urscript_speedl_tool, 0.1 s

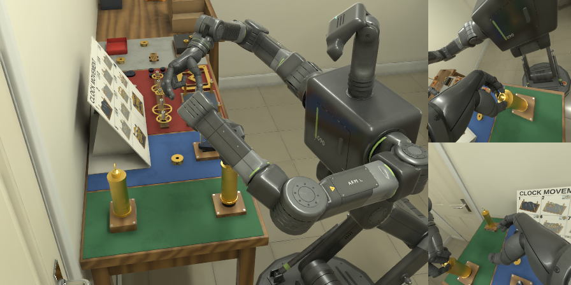R -83 706 1150, 16 64 -75, -98 0 -21, 62, tips 15 8 125, 24 85 126, 7 85 125, -10 40 66, -21 39 59. L 39 790 965, 0 100 1, -63 1 -78, 16, tips 15 -30 124, 23 -62 125, 6 -61 125, -10 -43 56, -22 -42 51. Base. Camera 969, 0 61 79, 100 0 0

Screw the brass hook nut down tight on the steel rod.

speedl(in_tool([0.000, 0.000, 0.000, 0.00, 0.00, 0.00]), a=5) # right
rq_move(89) # right
set_thumb([0.000, 0.000, 0.000]) # right
set_index([0.000, 0.000, 0.000]) # right
set_middle([0.000, 0.000, 0.000]) # right
set_ring([0.000, 0.000, 0.000]) # right
set_little([0.000, 0.000, 0.000]) # right
speedl(in_tool([-0.001, 0.011, 0.001, -0.02, -0.03, 1.18]), a=5) # left
rq_move(251) # left
set_thumb([-0.001, 0.013, 0.001]) # left
set_index([0.000, 0.000, 0.000]) # left
set_middle([0.000, 0.000, 0.000]) # left
set_ring([0.000, 0.000, 0.000]) # left
set_little([0.000, 0.000, 0.000]) # left
set_base([0.000, 0.000, 0.00])
